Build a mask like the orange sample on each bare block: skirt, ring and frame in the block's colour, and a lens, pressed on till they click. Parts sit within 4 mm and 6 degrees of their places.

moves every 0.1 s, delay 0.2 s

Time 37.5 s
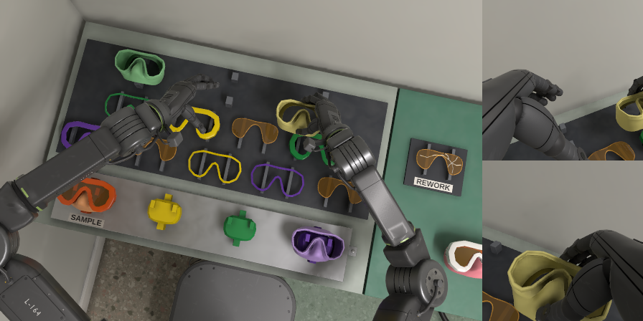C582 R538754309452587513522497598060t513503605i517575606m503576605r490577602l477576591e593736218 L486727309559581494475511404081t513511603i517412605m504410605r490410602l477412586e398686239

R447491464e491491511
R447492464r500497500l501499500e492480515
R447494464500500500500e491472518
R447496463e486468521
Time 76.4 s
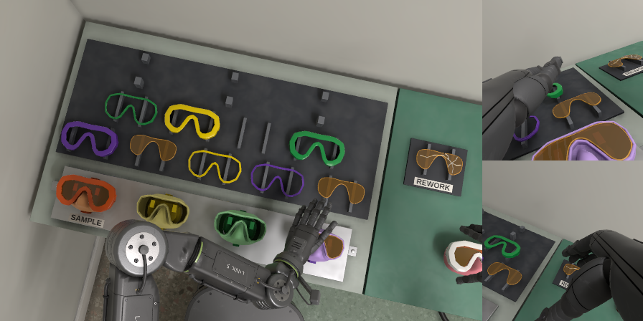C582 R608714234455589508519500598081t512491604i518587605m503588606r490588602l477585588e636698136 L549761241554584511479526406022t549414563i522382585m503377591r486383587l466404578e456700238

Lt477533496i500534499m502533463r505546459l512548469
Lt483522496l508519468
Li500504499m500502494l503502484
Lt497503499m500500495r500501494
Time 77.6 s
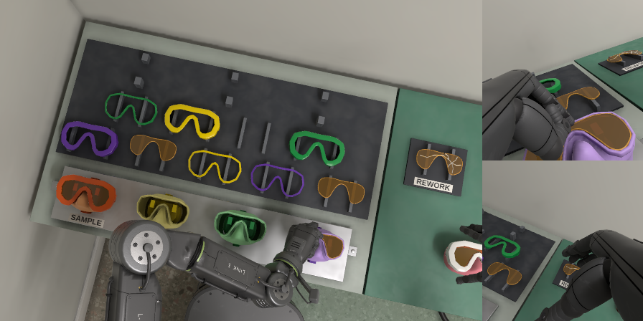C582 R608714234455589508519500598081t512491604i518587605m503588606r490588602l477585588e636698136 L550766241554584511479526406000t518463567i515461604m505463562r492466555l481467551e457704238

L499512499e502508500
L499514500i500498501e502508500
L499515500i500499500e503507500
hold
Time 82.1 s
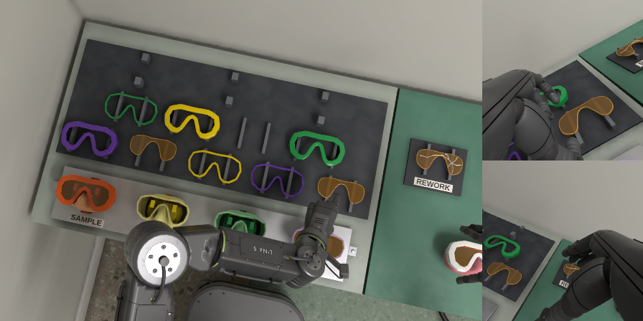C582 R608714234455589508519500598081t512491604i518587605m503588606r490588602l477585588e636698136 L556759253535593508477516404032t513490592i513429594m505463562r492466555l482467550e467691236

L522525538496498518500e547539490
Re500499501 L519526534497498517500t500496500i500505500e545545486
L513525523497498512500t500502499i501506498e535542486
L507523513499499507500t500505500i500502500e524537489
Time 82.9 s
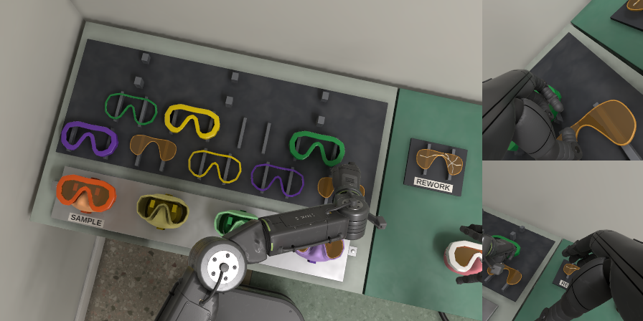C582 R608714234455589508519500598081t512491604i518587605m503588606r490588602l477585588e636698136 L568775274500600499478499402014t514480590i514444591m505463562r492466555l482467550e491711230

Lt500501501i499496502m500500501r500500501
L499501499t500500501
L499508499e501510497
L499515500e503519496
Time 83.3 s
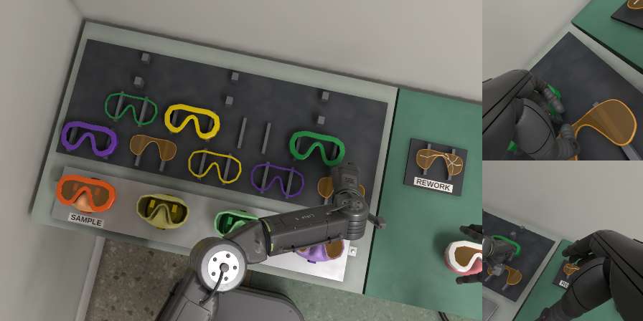C582 R608714234455589508519500598081t512491604i518587605m503588606r490588602l477585588e636698136 L568775274500600500478500402009t514476590i515446591m505463562r492466556l482467550e491712230

L499518500e504522495
L499518499e503520495
L499513499e504515496
L499509499e502512496
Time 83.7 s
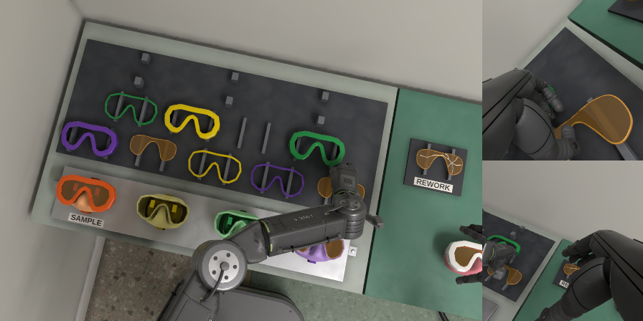C582 R608714234455589508519500598081t512491604i518587605m503588606r490588602l477585588e636698136 L568780274500600500478500402010t514477591i514444592m505463562r492466556l482467550e492716229

L498504499
L498502499
hold
hold
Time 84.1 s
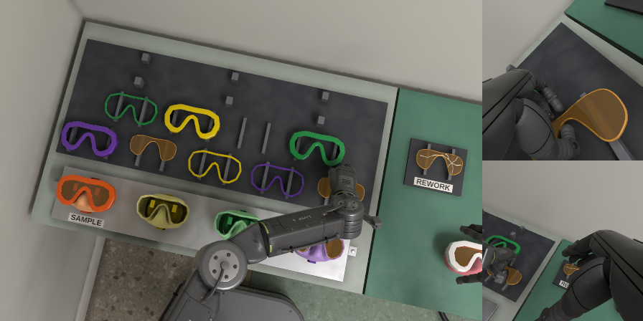C582 R608713234455589508519500598081t512491604i518587605m503588606r490588602l477585588e636698136 L568784274500600500478500402010t514477591i514444592m505463562r492466556l482467550e492721228

hold
Lt501495500i501505500
L499498499e500505498
Lt500496500
L499498499t500498500i500505500
L498496499i500505500
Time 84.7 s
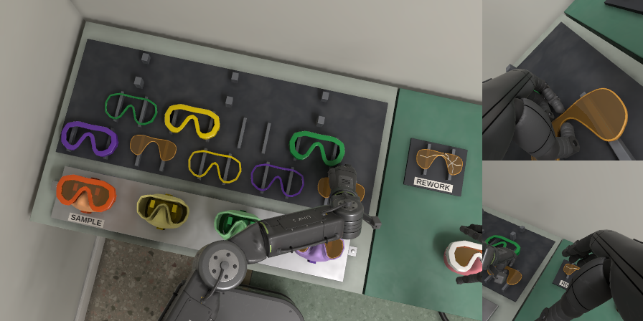C582 R608714234455589508519500598081t512491604i518587605m503588606r490588602l477585588e636698136 L568784274500600500478500402006t515474591i515448592m505463562r492466556l482467550e492721228

L498492499t500499500i500505500
L497485499t500497500i501505500e496500502
L493479497t500500499i500501499
L479476492498500501500t501497498i501503498m500500499r500500499
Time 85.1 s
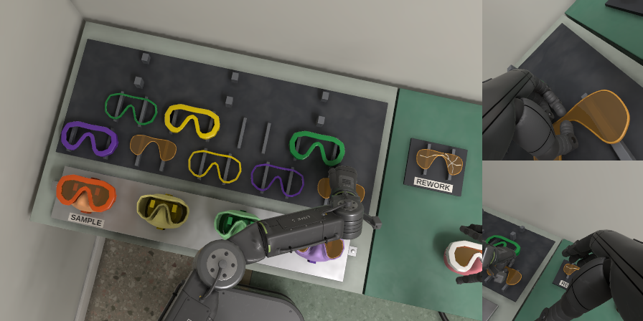C582 R608714234455589508519500598081t512491604i518587605m503588606r490588602l477585588e636698136 L568782274500600500478500402002t515472591i515452592m505463562r492466556l482467550e491721228

L463475487497500501500t501496497i501503497m500500497r500500497l501500498e459483520
L450477483496500501500t500495498i501505498e448472522
L443480481495500501500m500500497e444463519
L440482479494500502500t500495498m500500497r500500498l500500498e447457514
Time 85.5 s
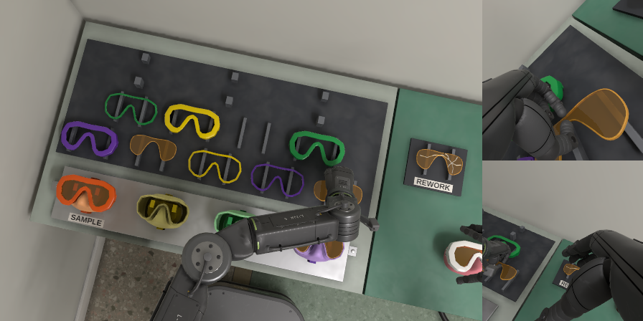C582 R608714234455589508519500598081t512491604i518587605m503588606r490588602l477585588e636698136 L564776273500600499478499402001t515472591i516453592m505463562r492466555l482467550e483719232

Re500500501 L439483479493500502500t500493497i501507496r500500498e449453508
L439485479493499503500m500500497r500500498l500500498e451458503
L439486479493499502500e451462498
L438488479493499502500i501508495m500500497r500500498l501499498e451468494
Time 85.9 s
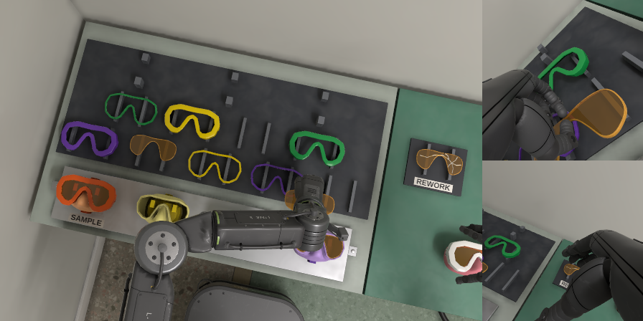C582 R608714234455589508519500598081t512491604i518587605m503588606r490588602l477585588e636698136 L545769266499600495478494403000t515471590i516453592m505463558r492466552l482467547e463705238

L439490479493499502500e447474490
Re499497500 L442491480494499502500
L448493482494500502500m500499498r500499498l500499499
L457495485495500502500
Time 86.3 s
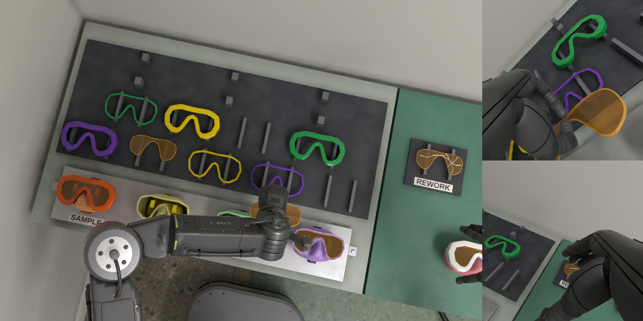C582 R608714234455589508519500598081t512491604i518587605m503588606r490588602l477585588e636698136 L521764258497599487479486403000t515471591i515453592m505463554r492466550l483467545e445693236

L467496488496500502500
L480498493
Lr499499499l500499499
Lt500495498i501506496
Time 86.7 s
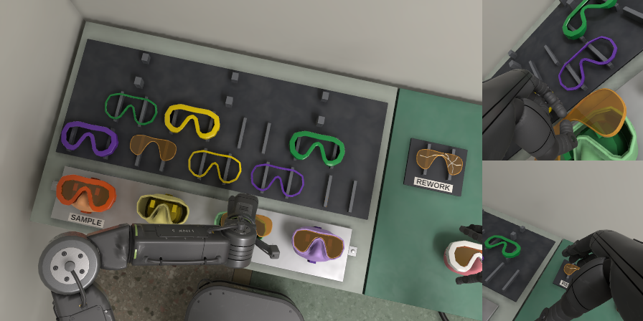C582 R608714234455589508519500598081t512491604i518587605m503588606r490588602l477585588e636697136 L506762253496598481480481404001t515471591i515453592m505462553r492466548l482466544e430691232

Lt500497499i501505498m500500501
Lm500500502r500500501l500501501
L499500499m500501503l500501502
L499505498504501499500i501504497r500500502
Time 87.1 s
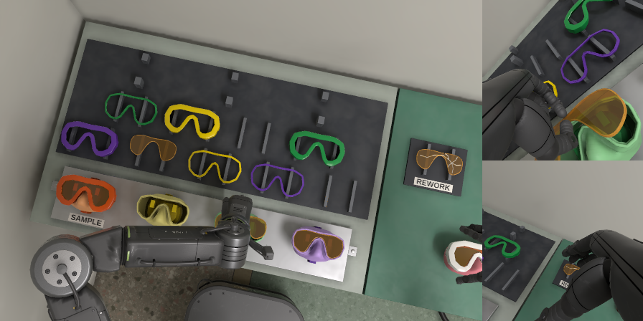C582 R608714234455589508519500598081t512491604i518587605m503588606r490588602l477585588e636697136 L504762252495598480480480404001t515471591i515453592m505462553r491465547l482465543e429691231

L500511498507503498500
L500514498507503498500
L500514498
L499511499502501499500
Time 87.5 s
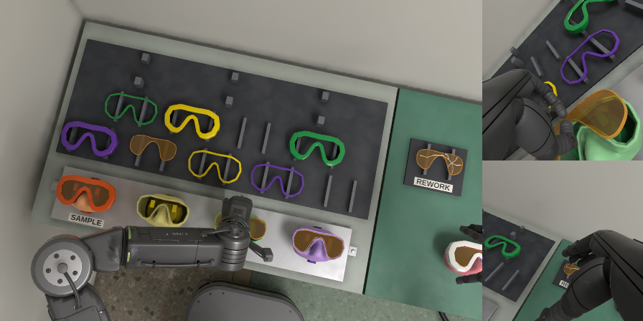C582 R608714234455589508519500598081t512491604i518587605m503588606r490588602l477585588e636697136 L504764252495599484479483404000t515472591i516454592m505463555r491465549l482466545e428692231

L499508499
L499506499
L499504499
hold
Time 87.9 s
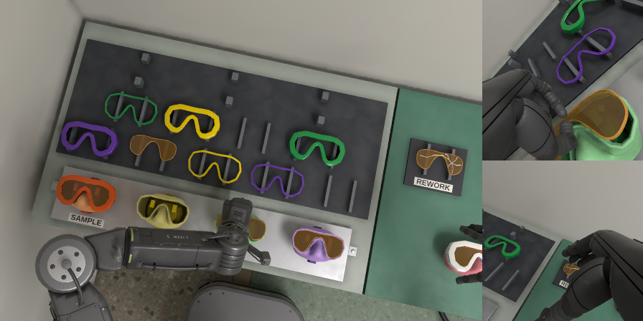C582 R608714234455589508519500598081t512491604i518587605m503588606r490588602l477585588e636697136 L504768252496599488477487404000t515472591i516454592m505463556r491465550l482466545e428695232

hold
hold
L499500499t500497499i500503498
Lt500499500i500501500
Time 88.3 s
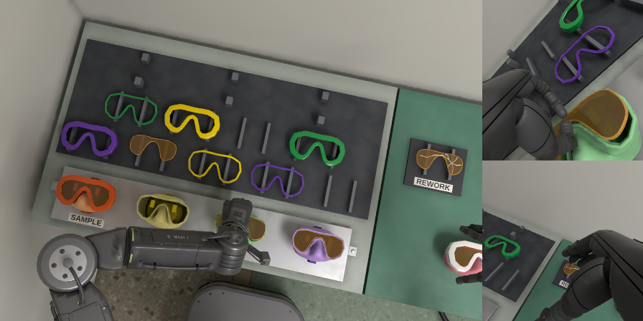C582 R608714234455589508519500598081t512491604i518587605m503588606r490588602l477585588e636697136 L504769252496599488476487404000t515472591i516454592m505463556r491465550l482466545e429695232

Lt500501500i500499500
Lt500502500
Lt500503500i500498500
Lt500503500i500497500
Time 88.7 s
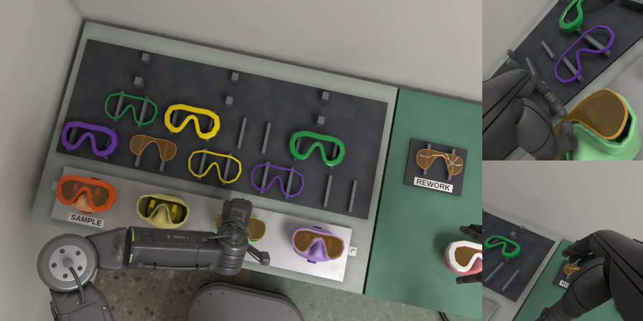C582 R608714234455589508519500598081t512491604i518587605m503588606r490588602l477585588e636697136 L504769252496599488476487404001t515472591i515453593m505463556r491465550l482466545e429695232

Lt500504500i499494500m500500501r500500501
Lt500501500m500500503r500501502l500500501
Lm500500504r500501503
Ll500500501
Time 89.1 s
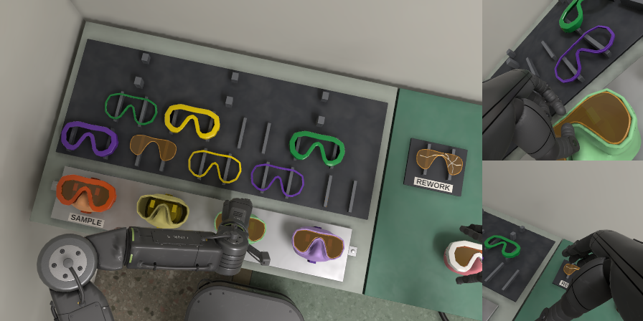C582 R608714234455589508519500598081t512491604i518587605m503588606r490588602l477585588e636697136 L504769252496599488476487404007t515476591i515449592m505463556r491465550l482466545e429695232

L499498499l500500501
L499493499l500500501
L499487499501500499500i500500499l500500501
L498482499503500494500m500500501r500500502l500500501e488493494
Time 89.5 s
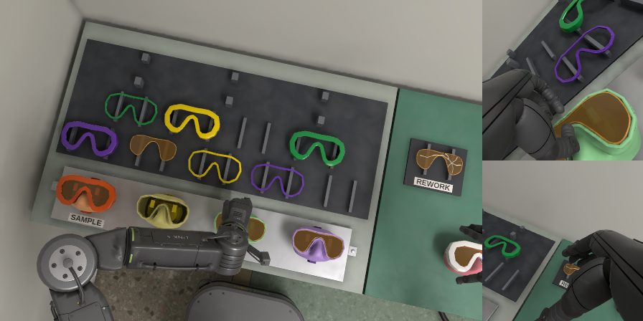C582 R608714234455589508519500598081t512491604i518587605m503588606r490588602l477585588e636697136 L504769252496599488476487404008t515475591i515446592m505463560r492466553l482466546e429695232

L497482498505500488500m500500502l500500501e479497490
L496486498507501483500l500500501
L495492497508501481500t500499499m500500502r500500501l500500501
L495495497508501480500l501501502
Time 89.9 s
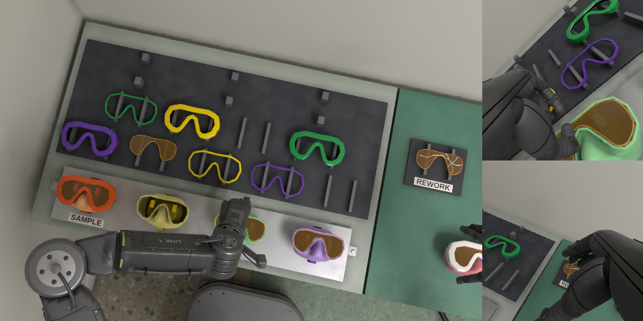C582 R608714234455589508519500598081t512491604i518587605m503588606r490588602l477585588e636697136 L504764252505600492476493403008t515475591i515446592m505464561r492466554l481466548e425693230

L496497497508501479500
L496497497508501479500r500500501
L496498497508501479500
L496500498508500479500
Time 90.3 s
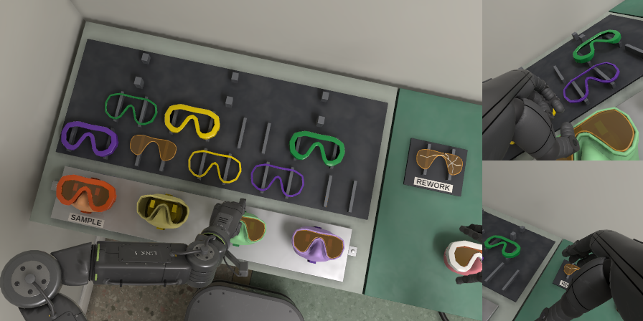C582 R608714234455589508519500598081t512491604i518587605m503588606r490588602l477585588e636697136 L504762252529596501475509404007t515474590i515446592m505464562r492466555l482467549e413699224

L496502497508500480500
L497502498506500486500
hold
hold
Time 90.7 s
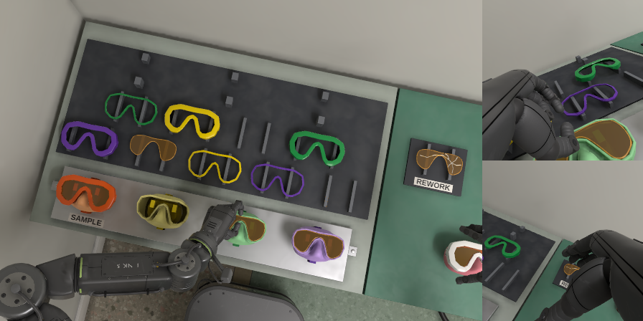C582 R608713234455589508519500598081t512491604i518587605m503588606r490588602l477585588e636697136 L503761251551586510478523405007t515474590i515446592m505464562r492466556l482467550e404708217

hold
hold
hold
Lt510496502i499494504m500500504r500500501
Lt529482500i498475509m498491527r500500514l500501505
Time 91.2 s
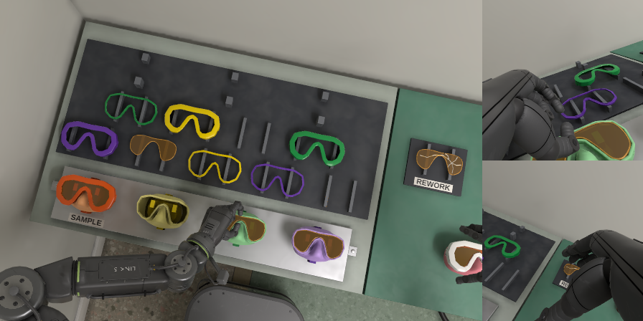C582 R608714234455589508519500598081t512491604i518587605m503588606r490588602l477585588e636697136 L503761251554584511479526406007t515474590i515446592m505464562r492466556l482467550e402711215

Lt538467491i504447499m496455543r497478540l497494525
Lt531455479i508443488m498418525r494434539l489466537
Lt509453470i507460482m500416497r494417515l483435520
Lt494467477i506483487r497435490l485440502
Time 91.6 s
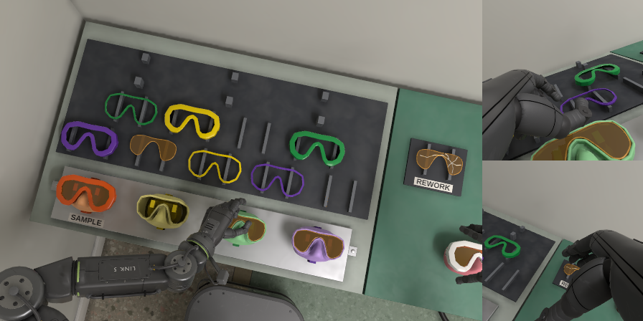C582 R608714234455589508519500598081t512491604i518587605m503588606r490588602l477585588e636697136 L503761251554584511479526406010t541461592i513421600m504455590r491466572l483468557e402711215

Li502498497m501490494r499472485l494468492
Lt493497500i499509508m500504503r500492493l499491493
Lt497511508i493531519m500536516r500514509l500503502
Lt492523511i492557520m500572500r503559511l506532509
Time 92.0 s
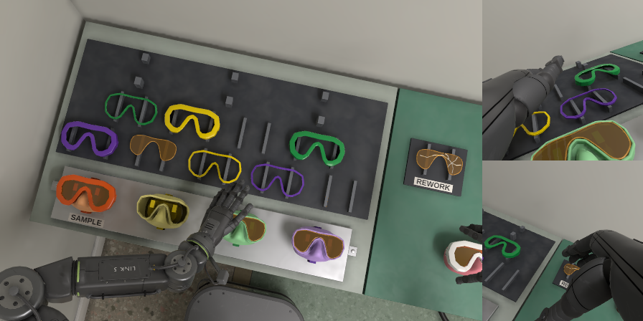C582 R608714234455589508519500598081t512491604i518587605m503588606r490588602l477585588e636697136 L503761251554584511479526406022t549414562i521384587m503376592r485383587l466405579e402711215

Lt483534508i496562510m502578471r506581483l513559493
Lt474538499i499542501m502552461r506565461l514556473
Lt479528494r504528459l516530466
Lt487515495i500508498
